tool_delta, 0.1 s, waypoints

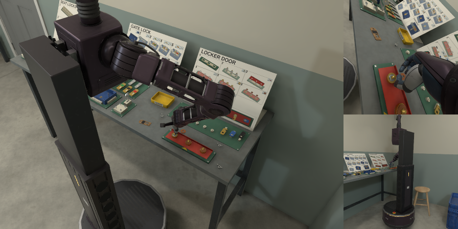R 18 947 903, 0 100 0, -10 0 100, 2, tips 14 28 90, 16 49 92, 6 36 62, -9 34 55, -18 32 50. Base. Camera 1803, 0 68 73, 100 0 0

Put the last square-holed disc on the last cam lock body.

R488512495500500488518t499488501i498513500m500500500r500500500l500500500 B500500500
